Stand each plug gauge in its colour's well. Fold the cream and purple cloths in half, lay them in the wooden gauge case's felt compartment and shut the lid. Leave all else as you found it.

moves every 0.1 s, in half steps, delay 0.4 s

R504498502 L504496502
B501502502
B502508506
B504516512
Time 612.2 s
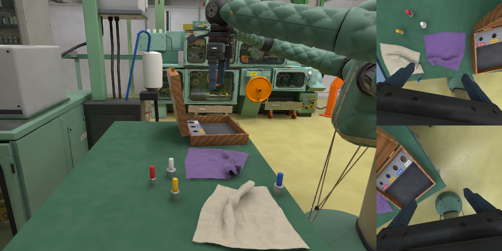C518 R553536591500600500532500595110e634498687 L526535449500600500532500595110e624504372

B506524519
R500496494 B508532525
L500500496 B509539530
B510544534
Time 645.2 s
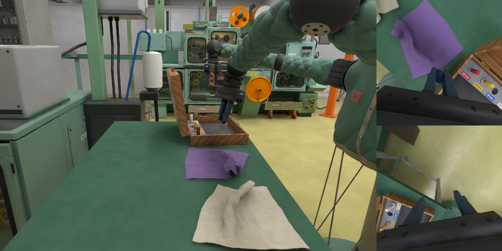C518 R539562622500600500567500574066e656527666 L536574487477596483442501582015e567483374

L456496602502516502500e480532602
L456496604502516502500e484532606
L456498602502516502500e488534608
L456500600500516502500e492538608
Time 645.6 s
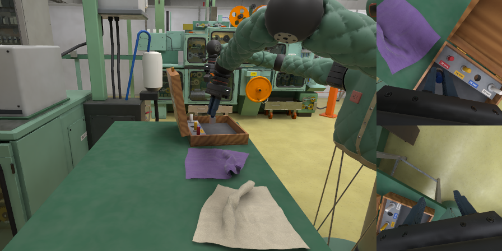C518 R539562622500600500567500574066e656527666 L527575509475596485452501588015e562486394

L456512590500514500500e494546600
L460530572500512500500e494556586
L466540542502508502500e494552560
L476540516e494544536
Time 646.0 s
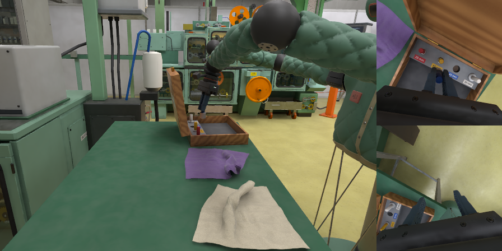C518 R539562622500600500567500574066e656527666 L517575530473596489462500592015e559491413

L488524500
hold
hold
hold
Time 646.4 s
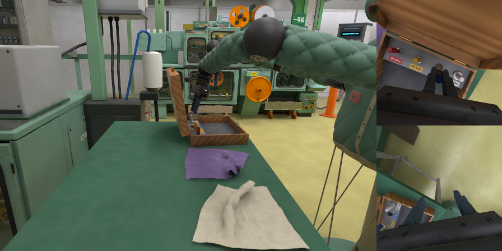C518 R539562622500600500567500574066e656527666 L509582544473596491469500595015e558498429

L502514496
L500528496
L500534496
L502524498
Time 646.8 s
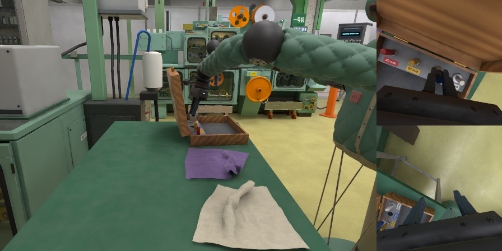C518 R539561622500600500567500574066e656527666 L508584544472596491469500595015e557500429

L504518498
L504516498
hold
Le500512518
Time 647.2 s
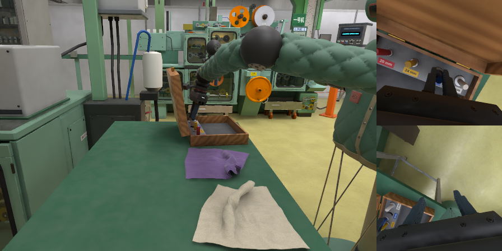C518 R539562622500600500567500574066e656527666 L508590544473596491469500595015e557504430

L502496498
hold
hold
L502504498
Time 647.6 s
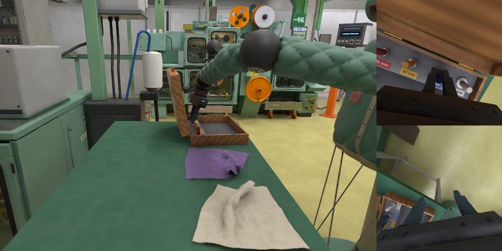C518 R539561622500600500567500574066e656527666 L508593544472596491469500595015e556506430

L502512498
L502512498
L502506498500500500517
L502498498
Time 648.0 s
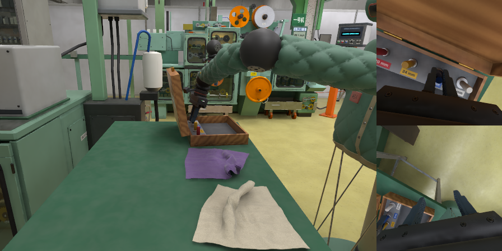C518 R539562622500600500567500574066e656527666 L508593544472596491469500595015e556505430

L504496498
L502492498
L502488498
L504468498
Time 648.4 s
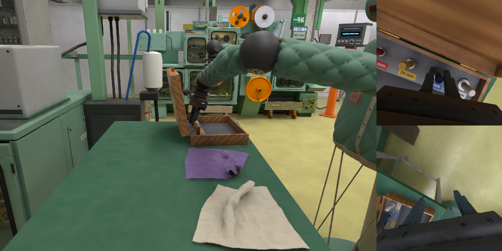C518 R539562622500600500567500574066e656527666 L508596543473596491469500595021e556507430

L508442496500502500517e506478504
L518426482500508500500e506464486
R504494492 L530424466500518498530e504464460
R502496470500504500500 L530446442502528496500e498480434
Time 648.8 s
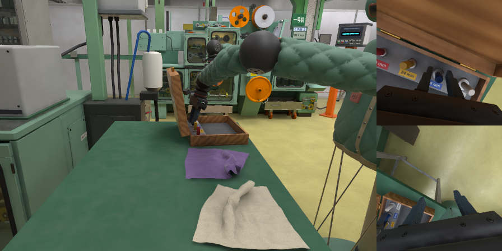C518 R539562622500600500567500574066e656527666 L508595543473596491469500595032e556507430

R500498444500510500500 L520474426502534494500
R496502414500514500500 L514490416500538492500
R496504396500518500500 L514492416500540492500
R499504388500518500500e442484484 L516490418500540494500e502510412
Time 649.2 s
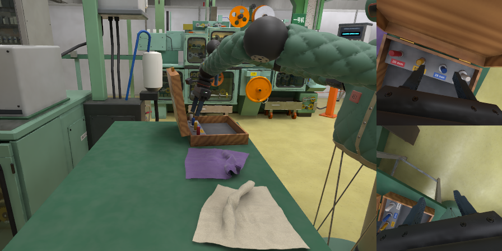C518 R539562622500600500567500574066e656527666 L511583540472596493475500597066e557498424

R501502390500518500500 L516488418498538494500
R499500388500520500500 L518486416498540494500
R499504388498520500500 L518490418498538494500
R497504386498520500500 L516492416498538494500e512516420
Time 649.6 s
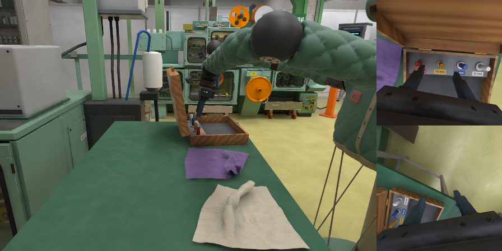C518 R538563604500600500575500566066e649526664 L515579523476597501504500600066e557497404

R499504386500518500500 L516490416498538494500e516510424
R499502388500518500500 L516488416498538494500
R499502388500518500500e418480460 L518488418496540494500
R499502386500520500500 L518490416496540494500
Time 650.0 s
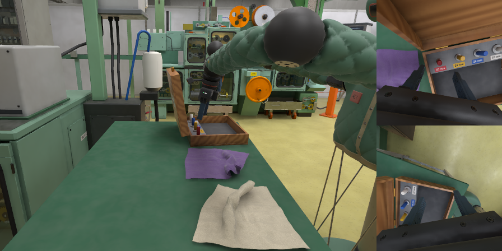C518 R538564581500600500583500555066e637523660 L519577506481598506532500595066e560498384

R499502386500520500500 L516490414496540494500
R499504388498520500500 L516490414496538496500e524514436
R499504388498518502500 L516490416494540496500e526508438
R499502388500518502500 L518488416494540496500e528508440
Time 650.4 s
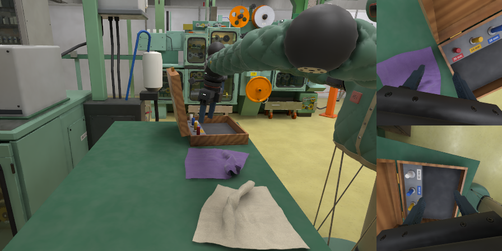C518 R537565558500600500590499544066e622520653 L522576489487599509557500582066e564500367

R499504386500518500500 L518488414494538496500
R499504384500520500500e412490426 L516488412494538496500
R499504386500520500500e416488422 L516490414494540496500
R499502390498520500500e420492418 L516490416494540498500
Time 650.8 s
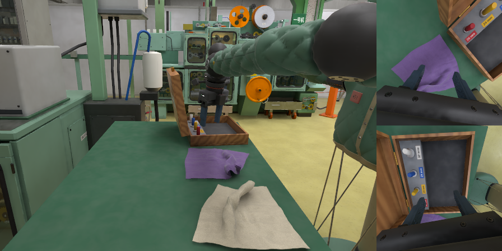C518 R536566538500600500595500532066e606516643 L524574474492599509575500566066e571501351

R499504388498518500500e422494416 L516488414494538498500
R499504388500518502500e424492410 L516488414494538498500
R499506388500520502500 L514490414494540498500
R498512392500518500500 L514498414494538500500
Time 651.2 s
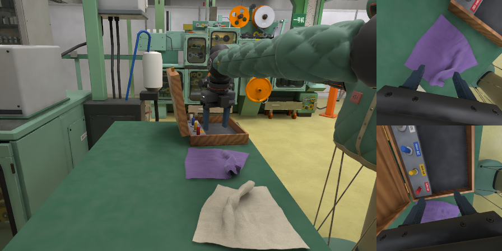C518 R536568515500600501598500519066e589513629 L527573457497600507590500543066e578503337

R498524404500516500500 L514510422494536500500e534520456
R498534434498512500500 L510526444496526500500e522518472
R502538468 L506534472496514500500
R502528492 L506526492
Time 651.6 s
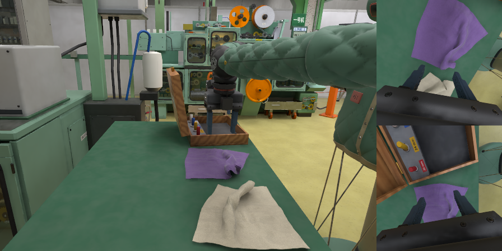C518 R535569489500600500600500503066e574510611 L531571437500600503599500512066e588504325

L504508502
R502496502500500502500 L502498502500500500500
hold
hold
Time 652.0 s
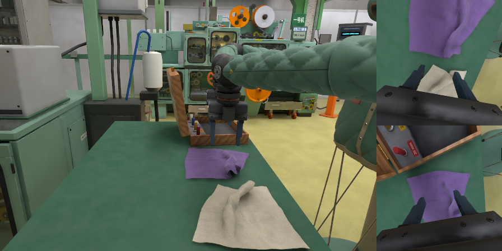C518 R535577477500600500600500497066e566513599 L532577426500600500600500496066e594507317

hold
hold
R502498504 L502498504
R502498506 L502498506
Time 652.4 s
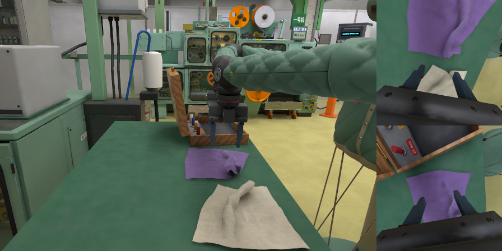C518 R535577477500600500600500497066e566513599 L532577426500600500600500496066e594508317

R502498506
hold
R502496502
hold
L504500504500500500472
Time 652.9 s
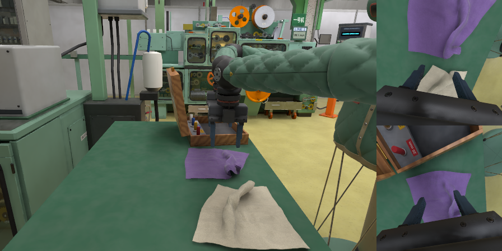C518 R534577477500600500600500497066e566513599 L532578427500600500600500496066e594508317

L514510516
L526522530500500500460
L540536544500500500460
L548546552500500500468
L552550556
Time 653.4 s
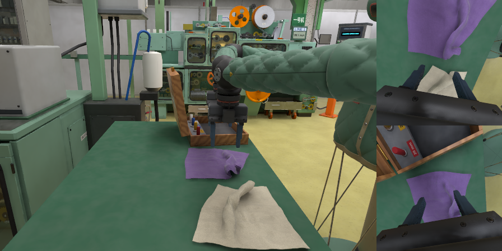C518 R534577477500600500600500497066e566513599 L533578427500600500600500496064e594508318

L550552556e464522536
L542558546e466524536
L532564534
L516562518
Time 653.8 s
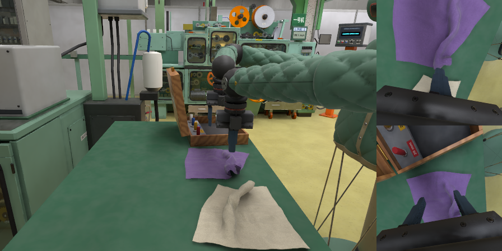C518 R534577478500600500600500497066e566513599 L540586436500600500600500496000e590511321

L508558506
L502542500
L506528498
L524512498
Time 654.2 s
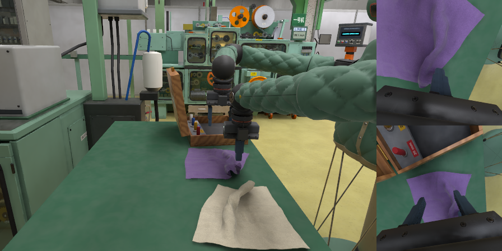C518 R534577478500600500600500497066e566513599 L548599445500600500600500496000e584515327

L544504496e504504496
L556504494
L556502492
L550500488
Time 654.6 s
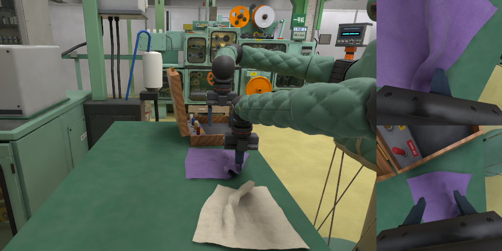C518 R534577478500600500600500497066e566513599 L548607445500600500600500496000e582520328

L536496480
L518494464
L504492448
L494486438e542496456
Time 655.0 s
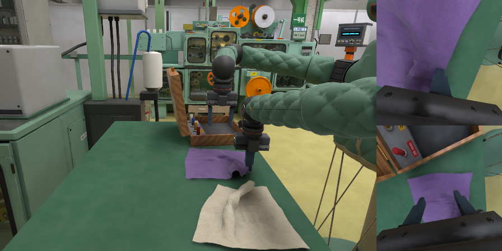C518 R534577478500600500600500497066e566513599 L558607444499600500600501496000e584520325

L490476442500500500510
L484452462500500500508
L472432482500500500529
L446420500e492464516
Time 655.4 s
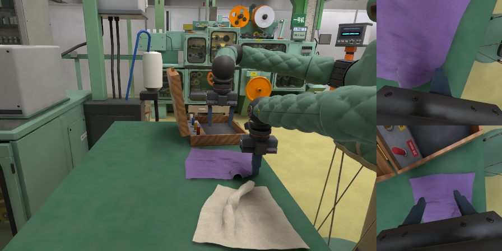C518 R534577478500600500600500497066e566513599 L561606436500600500600500496000e590520319

L422420512498500500540
L410422518498502500526
L416430516500502500520
L430438512
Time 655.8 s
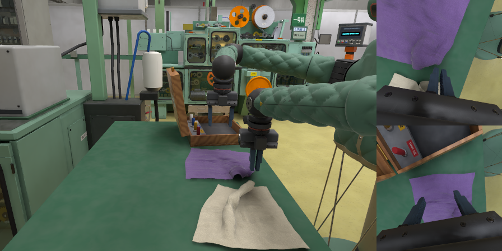C518 R534577477500600500600500497066e566513599 L556596428500600501600500496017e597517312

L452456508e480484524
L478478506
L494492502
L502498502
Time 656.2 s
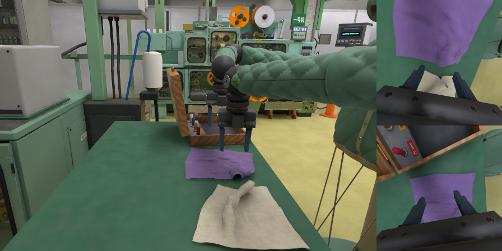C518 R534577478500600500600500497066e566513599 L538581431501600500600499495066e593509318

hold
R504500502 L500502502
R508512504500502500500 L488520506500502500500
R514526506500506500500 L476542510500506500500
R518540508500506500500e498522502 L468568512500508500500
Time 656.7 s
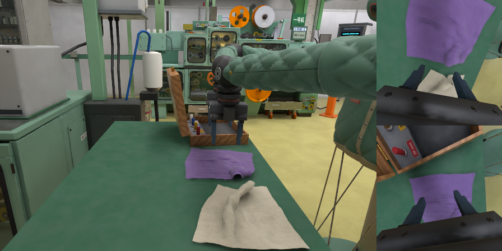C518 R534577478500600500600500497066e566513599 L534578432500600500600500495066e591507320

R520548508500506500500e498524502 L470580510500506502500
R520554508500506500500e498530504 L482586506
R518558506500506500500e496540502 L494580502
R514560504e494538496 L502566502
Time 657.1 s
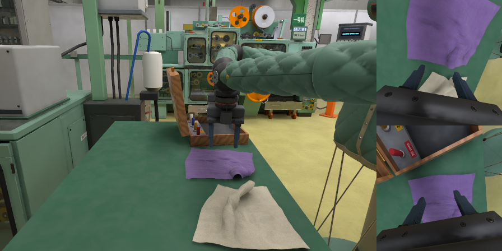C518 R536580478500600500600500495066e566515600 L531582433500600500600500493066e589509322

R508564504 L506550500
R502552502 L518526498
R502542500 L534508496e502506498
R502530500 L544500496
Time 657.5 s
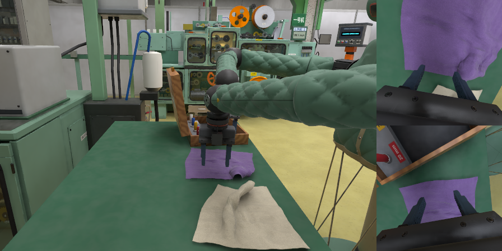C518 R539591479500600500600500491066e566519601 L526599434500600500600500491066e585517325

R504524502 L542498498
R502522502 L528506498
R500518500500500500483 L512510500498500500484
R500510498
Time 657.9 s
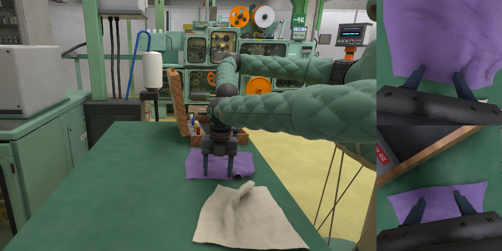C518 R540603480500600500600500490066e566525601 L530607433500600500600500491066e585520324

R500510498500500500490 L504508502500500498490
R500510498498500500490 L504508504502500500490
R500510496498500500490 L500508504500500500490
R500510494500500500490 L502508504500500500490
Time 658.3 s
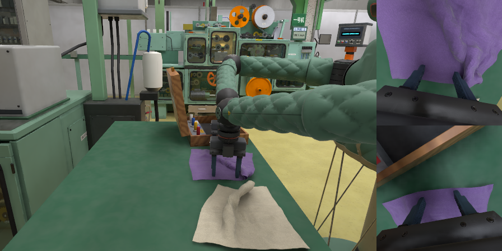C518 R540607480500600500600500490066e565528601 L535607433499600500600501491065e587520322

R500510494500500500490 L500508504500500500490
R502510494498500500490 L500508504502500500490
R502510494498500500490 L502508506502500500490
R502510496498500500490 L502508504500500500490
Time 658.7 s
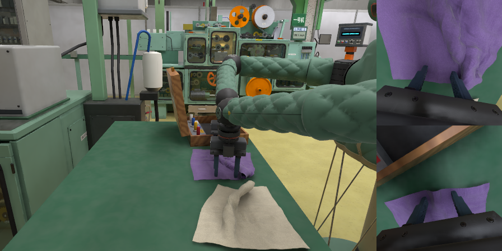C518 R540607480500600500600500490052e565528600 L536607433500600500600500490043e586520323

R502510498498500500490 L502508504500500500490
R502510498498500500490 L502508504502500500490
R502510498500500500490 L502508504502500500490
R502510498500500500490 L502508502502500500490
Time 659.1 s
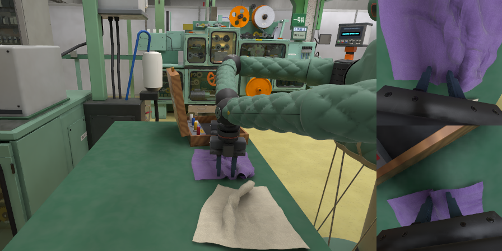C518 R540607479500600501599500490031e565528600 L535607434500600500600500491035e586521323

R502510500498500500493 L502508502500500500490
R502510500498500500494
hold
L502508502502500500492
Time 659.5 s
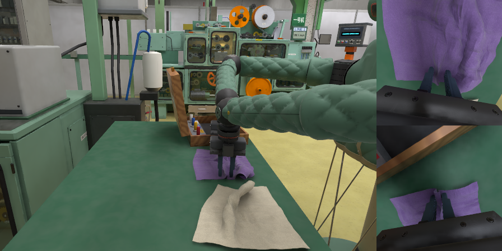C518 R540607479500600500600500490014e565528599 L535607434500600499600500491025e586521323

L502508502502500500492
L502508502500500500495
hold
hold
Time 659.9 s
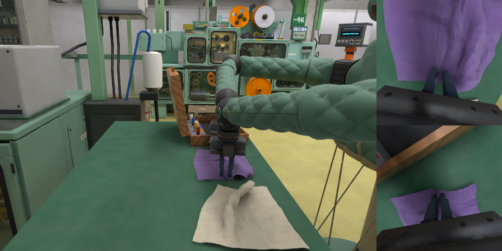C518 R540607478500600500600500490008e565528600 L536607434500600499600500491016e586521323

hold
hold
R502484502 L502482500
R502456506e504478504 L502454496e506482494
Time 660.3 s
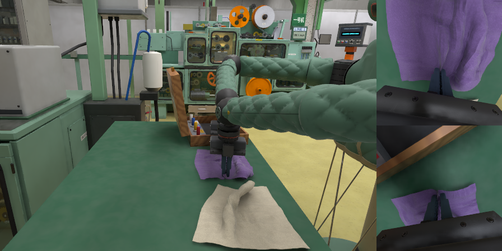C518 R540607478500600500600500490008e565528600 L535607434500600499600500491002e586521323

R504424510e508462510 L500424492e510466494
R508404514500500498500e512458514 L504404492500500498500e510460494
R508392516500500496500e512458514 L504392498500500496500e506456502
R504386516500500494500e512456512 L504386504500500494500
R504388518500500492500e512458510 L504386512498500492500
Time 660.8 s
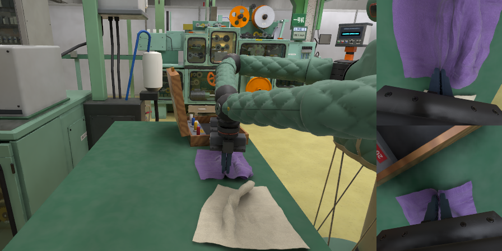C518 R539602479501600500599499490007e565526600 L535602434500600500600500491002e587519323

R504388524500498492500e516458514 L508390520498500492500
R510398542498496492500e526466528 L516398540498498492500
R516408562498494492500 L526408560500494492500
R520434584500490494500 L536432584500490494500
